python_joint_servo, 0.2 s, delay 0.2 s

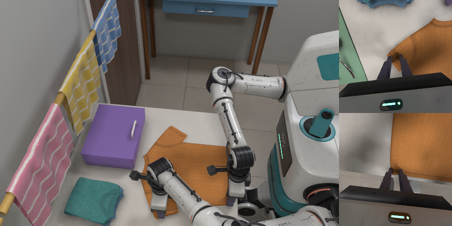R joints 101 -4 -94 105 100 -83 108, 281 89 15, 0 0 -100, 0 -100 0, 24. L joints 113 28 -120 86 112 -74 49, 516 160 15, 0 0 -100, -1 -100 0, 28. Torso joints 204. Base. Camera 430 636 1054, 8 -67 -74, -99 -12 0
right.servo_j([1.767, -0.064, -1.637, 1.828, 1.743, -1.445, 1.878])
right.gripper.move(0.024)
left.servo_j([1.971, 0.481, -2.093, 1.500, 1.960, -1.289, 0.862])
left.gripper.move(0.028)
torso.move(0.204)
base.move(0.000, 0.000, 0.000)

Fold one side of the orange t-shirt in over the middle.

right.servo_j([1.766, -0.050, -1.639, 1.845, 1.740, -1.443, 1.882])
right.gripper.move(0.008)
left.servo_j([1.966, 0.466, -2.089, 1.492, 1.960, -1.289, 0.870])
left.gripper.move(0.018)
